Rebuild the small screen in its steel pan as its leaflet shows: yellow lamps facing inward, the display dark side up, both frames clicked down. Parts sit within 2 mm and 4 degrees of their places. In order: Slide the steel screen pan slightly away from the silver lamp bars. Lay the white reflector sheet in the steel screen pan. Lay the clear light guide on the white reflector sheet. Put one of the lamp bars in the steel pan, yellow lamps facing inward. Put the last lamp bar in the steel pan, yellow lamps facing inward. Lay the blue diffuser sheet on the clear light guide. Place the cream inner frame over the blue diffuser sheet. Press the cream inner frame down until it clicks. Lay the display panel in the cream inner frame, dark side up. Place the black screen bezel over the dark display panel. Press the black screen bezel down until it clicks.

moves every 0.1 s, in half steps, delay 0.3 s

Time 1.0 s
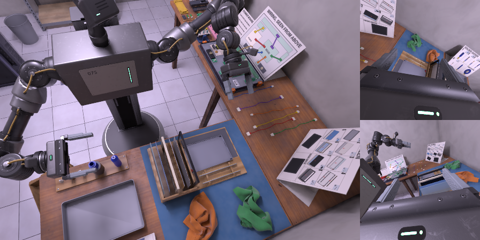C562 R435654300596507528527509404110e331695300 L567646357531550419416475453110e562619472

hold
R500494500 L500494500
R500482500e500482500 L500482500e500482500
R500464500e500464500 L500464500e500464500
R499450502e501452498 L500450500e500452500
R499446502e502448497 L499446502e497448501
R500448500e501450498 L499448502e497450501
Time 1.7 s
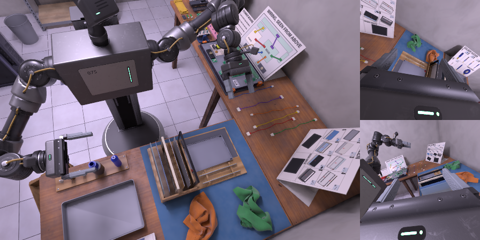C562 R435652300596507528527509404110e331694300 L567643357531550419416475453110e562618472

R500452500e500452500 L500450500e500452500
R500460500e499458502 L500458500e503458499
R500470500e497466505 L500470500e505466499
hold
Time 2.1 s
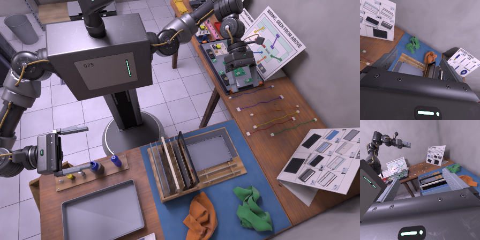C562 R435641300596507528527509404110e332684299 L567633357531550419416475453110e561608472

hold
hold
hold
hold
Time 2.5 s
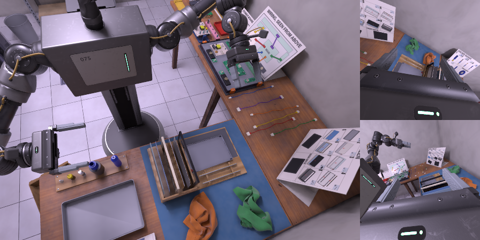C562 R435636300596507528527509404110e331677300 L567628357531550419416475453110e562601472

hold
B500500497
B500500491
B500500483
B500500474
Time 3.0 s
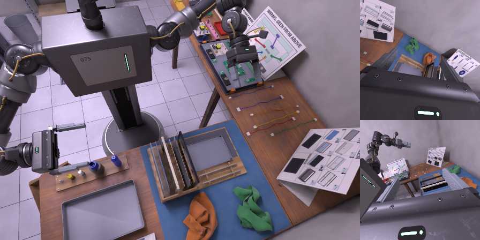C562 R435636300596507528527509404110e331677300 L567628357531550419416475453110e562601472

R497500498 L498500496 B500500466
B500500458
B500500451
B500500444
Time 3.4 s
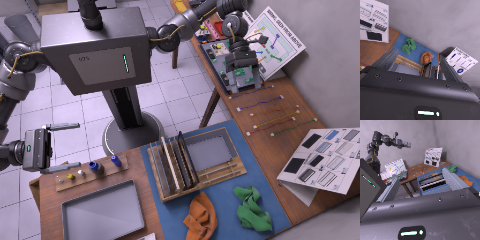C562 R429636300597507522521509403110e326677304 L563628349526550417413475458110e564601465

R497500501 L498498499 B500500439
B500500432
B500500428
B500500424
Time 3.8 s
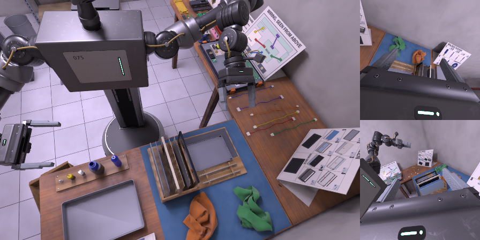C562 R411636300599507507506509401110e312677319 L552628328513550414408475471110e570601445

B500500421
B500500418
B500500415
L497500501 B500500416
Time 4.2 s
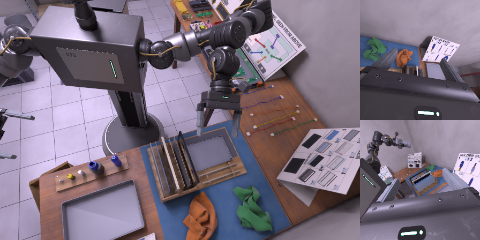C562 R386636305599507485485509402110e294677345 L530628302494550413404475492110e573601413

B500500416
B500500417
B500500419
B500500420
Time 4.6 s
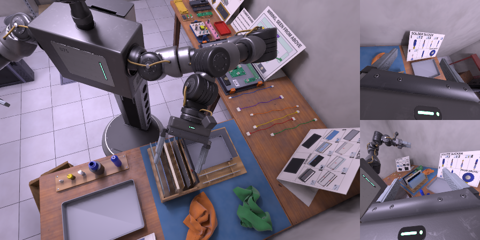C562 R360636318592507461461509408110e280677379 L498628279473550418405475516110e568601376

L500498500 B500500424
B500500428
B500500432
L502500501 B500500440
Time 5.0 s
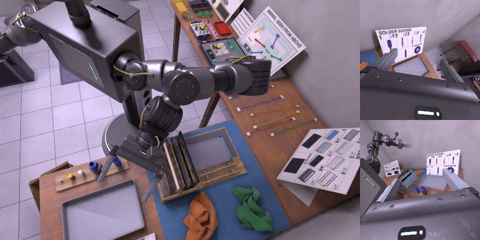C562 R339636335580507441440509420110e276677414 L464628265454550426411475538110e554601342

B500500446
B500500452
B500500459
L502500501 B500500467
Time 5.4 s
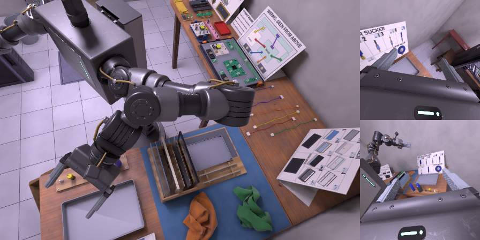C562 R325636353567507426426509434110e279677444 L434628260441550437420475555110e537601317

R501500498 B500500475
L503500499 B500500483
R504498498 L505500499 B500500492
B496500497
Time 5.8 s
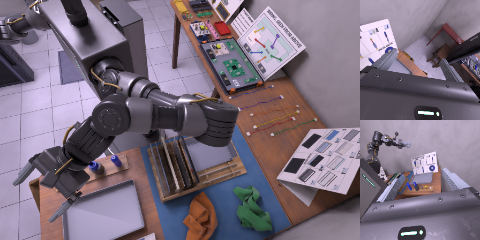C562 R318636365558507419419509443110e283677462 L416628260434550444427475564110e524601304

B486500500
B473500501
L507494508 B460500501
L508494509 B449500500
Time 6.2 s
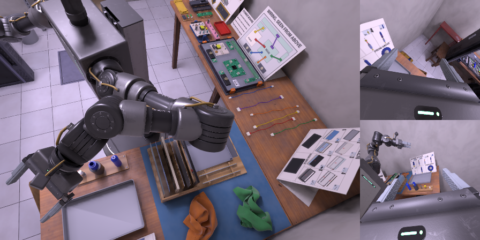C562 R318636367556507418417510445110e285677466 L413628260433550446429475565110e521601301

B441500500
B438500500
B438500500
B441500500
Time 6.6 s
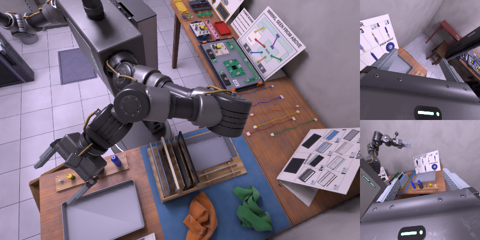C562 R333636379556507418417509444110e298677476 L428628272433550445429475565110e533601311

B448500500
B456500500
B469500500
B483500500
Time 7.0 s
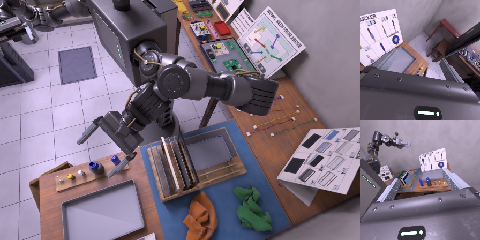C562 R354636395556507418417509444110e318677491 L449627288432550445429475565110e554601326

B495500502
B500500507
B501500516
R502500501 B500500526
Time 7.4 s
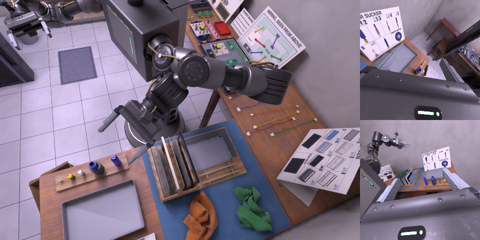C562 R363636402556507418417509444110e329677500 L459627295432549445429475565110e565601335

L510498503 B500500536
R504498500 B500500544
Le502494508 B500500551
B500500557
